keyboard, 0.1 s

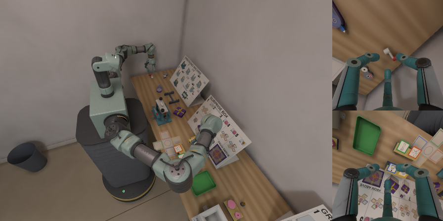R 229 787 415, 0 100 0, -29 0 96, 44, tips 0 -30 146, 26 15 147, -26 15 147. L -110 908 1350, 0 100 0, -100 0 0, 44, tips 0 30 147, 25 -15 146, -26 -15 147. Base. Camera 1008, 3 75 66, 100 -4 0

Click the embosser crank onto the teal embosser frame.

L> f8
